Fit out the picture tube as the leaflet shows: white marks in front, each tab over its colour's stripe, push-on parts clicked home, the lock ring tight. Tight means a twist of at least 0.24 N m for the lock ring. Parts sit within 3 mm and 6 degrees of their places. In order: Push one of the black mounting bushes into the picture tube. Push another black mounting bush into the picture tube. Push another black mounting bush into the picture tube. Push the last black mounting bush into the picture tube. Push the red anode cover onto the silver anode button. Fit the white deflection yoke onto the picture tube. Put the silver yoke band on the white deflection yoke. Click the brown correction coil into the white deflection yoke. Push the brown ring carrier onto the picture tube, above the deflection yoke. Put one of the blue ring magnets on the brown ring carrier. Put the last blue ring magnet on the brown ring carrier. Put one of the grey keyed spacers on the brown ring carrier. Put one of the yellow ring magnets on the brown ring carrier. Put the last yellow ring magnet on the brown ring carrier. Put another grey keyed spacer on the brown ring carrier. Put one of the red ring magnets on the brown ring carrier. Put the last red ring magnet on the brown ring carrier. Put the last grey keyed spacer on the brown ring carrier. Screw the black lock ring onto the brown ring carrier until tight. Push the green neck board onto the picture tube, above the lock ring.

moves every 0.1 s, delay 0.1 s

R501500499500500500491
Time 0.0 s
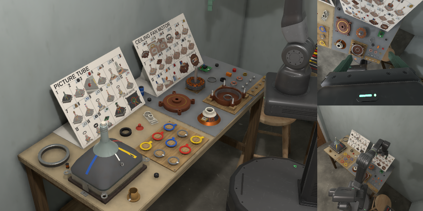C536 R561698728500600500521500598110e630617670

R503511505500494500500
R507527514500486500480
R511543521500479500500
R512553523500475500489
R512557523500474500500
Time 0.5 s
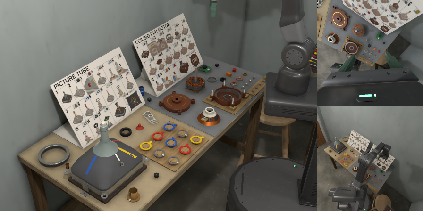C536 R565716736500600500492500600079e625619676

R512558523500474500489
R512558523500473500500
R512558523501473500489
R512558523501473501500
R512558522500473501489
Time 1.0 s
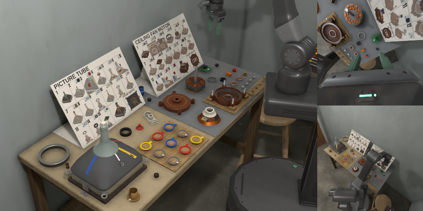C536 R571748749500600499444500583057e611628693

R512558523500473500500
R512558523501474500489
R512557523501474500500
R512557522501473500496
R510548518501477501500
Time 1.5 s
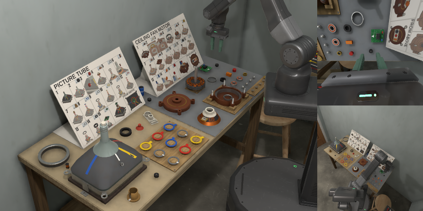C536 R578781762501600499411501545031e599646715

R508533513501484501500
R504517507501491500500
R502506502
hold
hold
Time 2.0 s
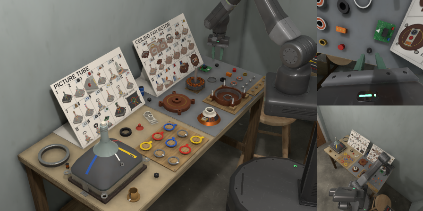C536 R580791767500600500405500530031e596653722

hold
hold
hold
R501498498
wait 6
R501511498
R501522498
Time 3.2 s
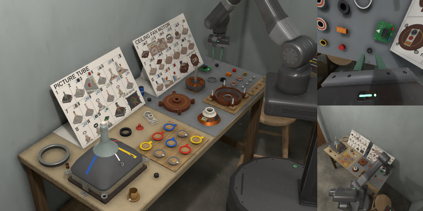C536 R580791766500600500405500531031e596654722

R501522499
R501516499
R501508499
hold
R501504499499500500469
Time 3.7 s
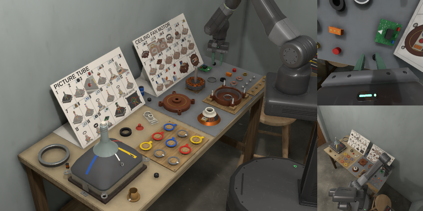C536 R580799766500600501405500530031e593658725

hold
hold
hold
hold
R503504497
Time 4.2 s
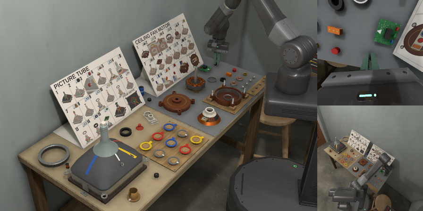C536 R579799766499600501405499530000e593658725

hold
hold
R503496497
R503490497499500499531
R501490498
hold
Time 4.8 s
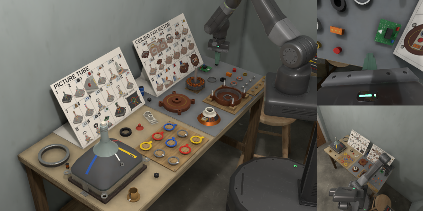C536 R580797766500600500405500530000e594657724

hold
hold
hold
hold
hold
R500503506
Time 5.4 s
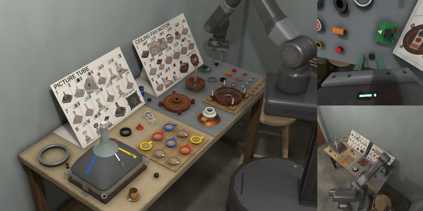C536 R580796766500600500405500530031e594656724

R500506511
R501507508
R501505502
R500504499
R500504499
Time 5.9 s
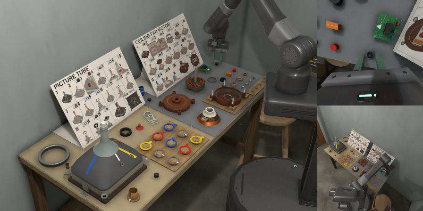C536 R580799769500600499405500530031e594659727

hold
hold
R501499499501500500469
hold
hold
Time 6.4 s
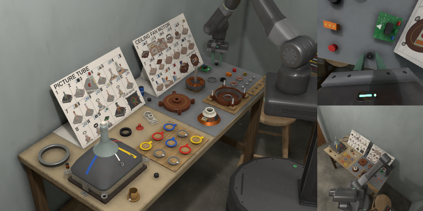C536 R580801769500600500405500530031e593660727

hold
hold
hold
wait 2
R501496499
R500489498
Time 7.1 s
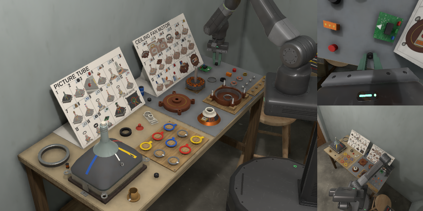C536 R580801769500600500405500530018e593660727

R494475491500499501500
R487462482500498500500
R480456471500497500500
R474457463500497500500
R471461459499497500500
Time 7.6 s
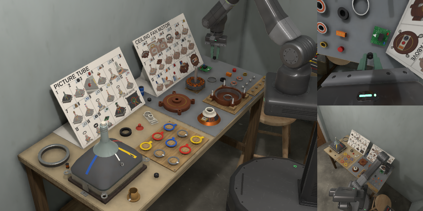C536 R573783760500600501404500527018e595645712

R470463457499496500500
R469464457500496500500
R469464456500497500500
R469465456499497500500
R469465456499497500500
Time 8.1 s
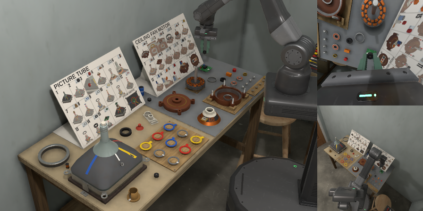C536 R557765739500600501402500521018e596635694

R469465456499497500500
R469465456500497501500
R469465457500496501500
R469464457499496500500
R468465456499497500500
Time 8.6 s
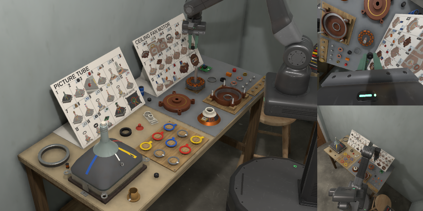C536 R540746715500600501401500515018e600628676

R468467456500497500500
R467470455500497500500
R466473453499497501500
R465479452499496501500
R467484453500496500500
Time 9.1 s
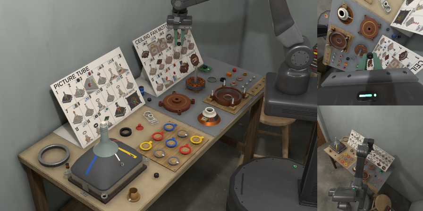C536 R521729690500600500400500509018e599627665

R474491463
R483496475499499500500
R492499489499499501500
R499500497
hold
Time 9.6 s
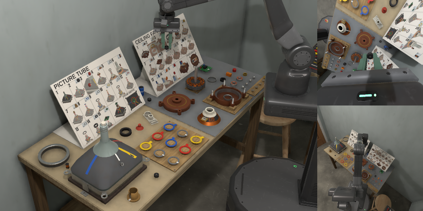C536 R509724673500600500400500505018e593630658

hold
hold
hold
R501499501
R501500502
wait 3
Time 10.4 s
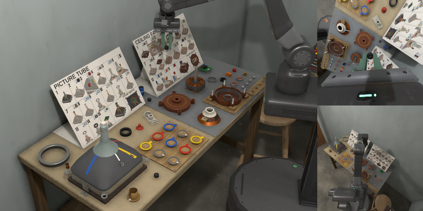C536 R509725673500600500400500505018e593630658

B501502500
B504508500
B508517500
B512526500
B516535501
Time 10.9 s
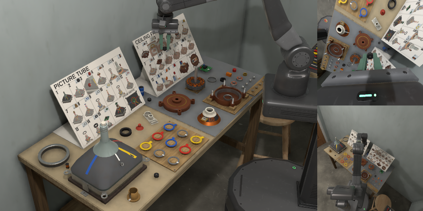C536 R506725669500600500400500505018e591630655

B520542501
B523548501
B525553500
B527557500
B528559501
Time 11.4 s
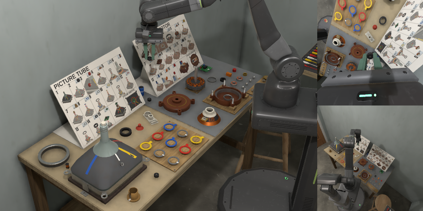C536 R488725646500600500400500504018e575631634

B528560501
R502499500 B528561501
B528560501
B527557501
B525552500
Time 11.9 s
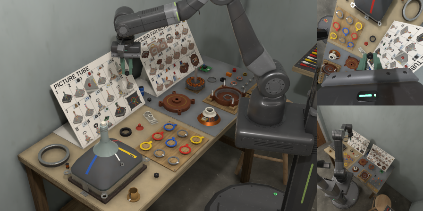C536 R466725616500600500400500504018e553630604

B522547500
B519541501
B516533501
B512525500
B508517500
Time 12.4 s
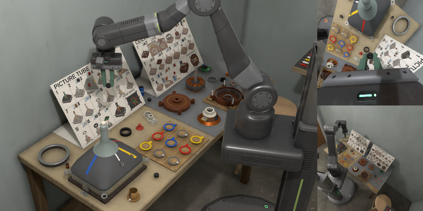C536 R451725595500600500400500504018e537630582

B504508500
hold
hold
R500520500 B500500500
R499542499
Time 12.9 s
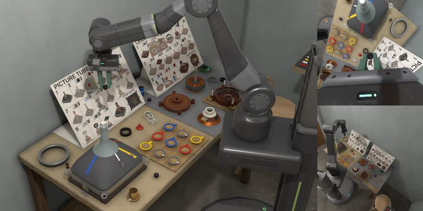C536 R449725593499600500400499504018e534630578

R499556500
R500561501
R500563501
R500563500
R500563500
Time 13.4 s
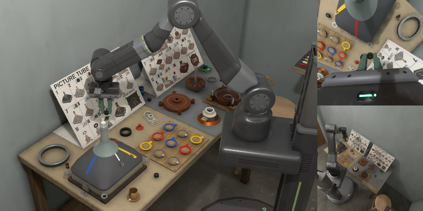C536 R448758593500600500400500504018e521640578

R500561500500501500500
R500547501
R500530501
R501513500
R501503500
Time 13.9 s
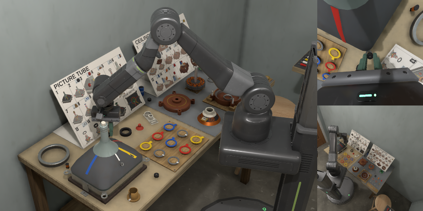C536 R448784593500600500400500505018e507654578

hold
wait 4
R501499499
hold
hold
hold
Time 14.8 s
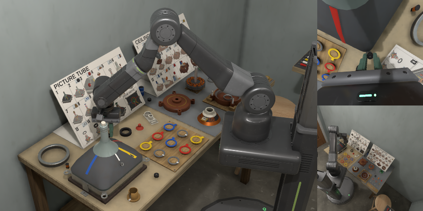C536 R448784593500600500400500505018e506655578

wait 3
R503504504501499500500
R505509506
R504511505501500500500
R503511502
R502511501
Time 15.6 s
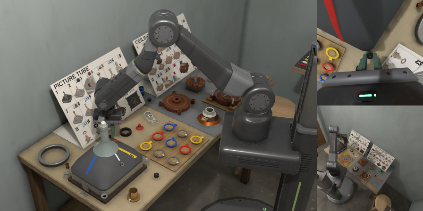C536 R449788594500600501400500504018e505656578

R501510500
R501511500
R500514500
R500515500
hold
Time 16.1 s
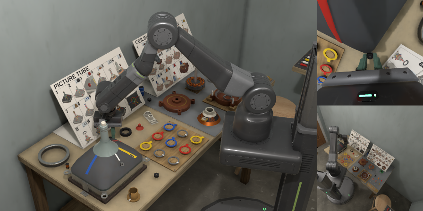C536 R449790594500600501400500504018e503659578

hold
R500505500
R500497500
R500496500
hold
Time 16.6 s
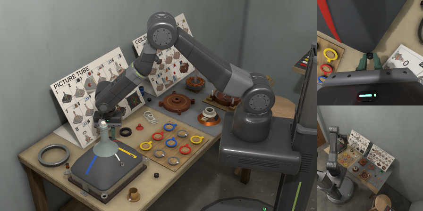C536 R449790594501600501400501504019e504658578

R500495500
hold
hold
R500495500500500500511
hold
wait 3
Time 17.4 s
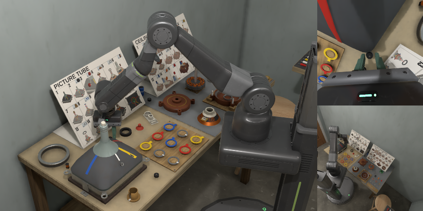C536 R449789594500600501400500504030e504657578

hold
hold
hold
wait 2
R501494500
R502487503500501500500
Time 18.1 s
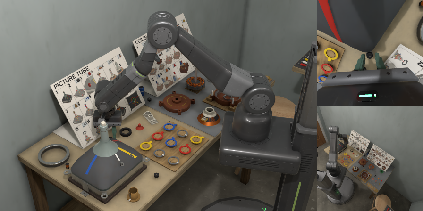C536 R449789594501600501400501504030e504658578

R508479516500505501500
R515475531500510501500
R522481546499513500500
R526492555499514500500
R527499558500514500500
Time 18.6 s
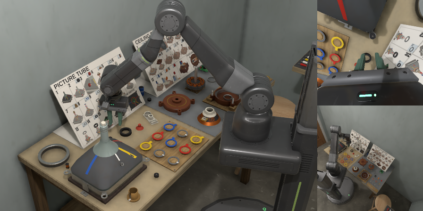C536 R458779613500600500403500523030e512649590

R527502558500514500500
R527503558500514500500
R528504558500514500500
R527504558501514500500
R527504558501514500500
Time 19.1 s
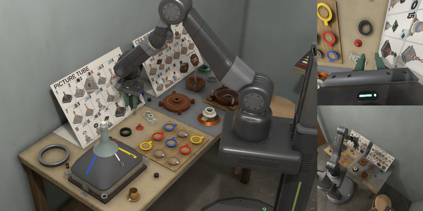C536 R471781642500600500411500545030e516649606

R527504557500514500500
R527506557500514500500
R526510556501515500500
R524514552501514500500
R518518536500510500500
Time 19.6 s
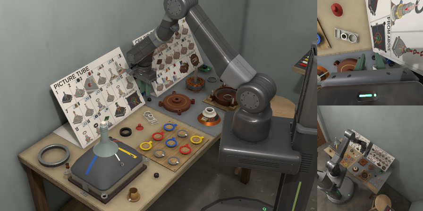C536 R485785674500600500427500568030e521654626

R510517520500507500500
R504510507
hold
hold
hold
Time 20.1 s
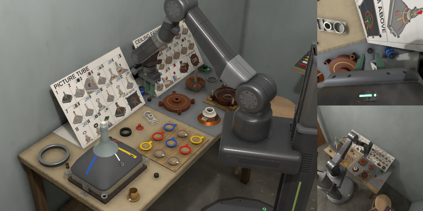C536 R489792682500600500433500574030e522660635

R500499499
hold
R500499498
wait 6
R500509499
R500519498
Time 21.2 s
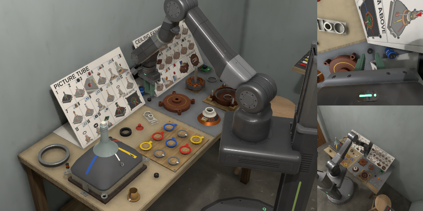C536 R489792682500600500433500574030e521661635

R500519498
R500512499501501500500
R501508499
R500505499
R500502499
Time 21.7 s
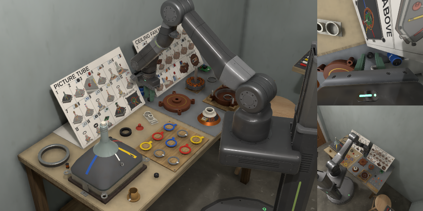C536 R488800682500600500433500575030e519666637

hold
hold
R501499500500500500471
hold
hold
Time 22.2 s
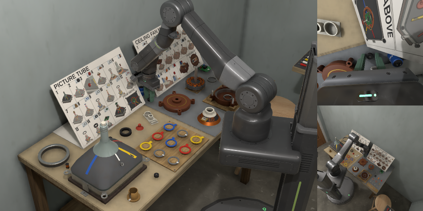C536 R488801682500600500433500575028e518666637

hold
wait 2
R500495499
R501489497500499500500
R503473491500497500500
R506459483500495500500
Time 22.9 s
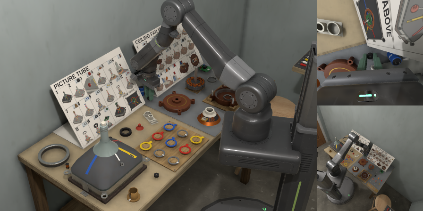C536 R489797681500600500433500574019e519665636

R512458466500494500500
R517467451500493500500
R520478442500493500500
R521486438500493500500
R522492437499493499500
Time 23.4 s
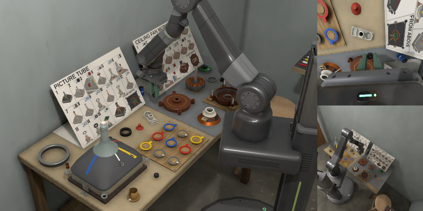C536 R496780658499600501424499565019e527645621

R522495436499492499500
R522496436500492500500
R522495436500493500500
R521495437499493500500
R518495436499493500500
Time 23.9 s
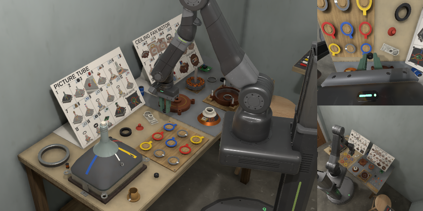C536 R509777620500600501415499552019e533632595

R512495435499493500500
R504495434499493500500
R493495435499493500500
R483496436499493500500
R472496440499493500500
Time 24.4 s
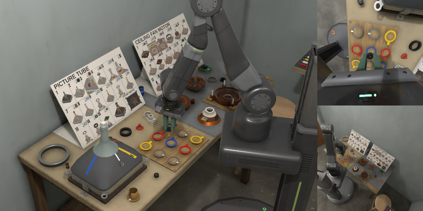C536 R509774584500600501408499540019e537629572

R464496443499492500500
R458496447499492500500
R455495449499493500500
R454495450499493500500
R454496451500493501500
